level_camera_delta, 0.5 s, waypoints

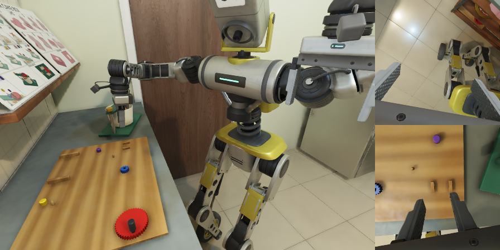R -276 313 681, -12 99 -6, -43 0 90, 39. L 257 132 339, 0 100 0, -67 0 74, 110. Base. Camera 441, -1 44 90, 100 3 0

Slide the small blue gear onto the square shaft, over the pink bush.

R541572350504546485500 L500500500 B500500500
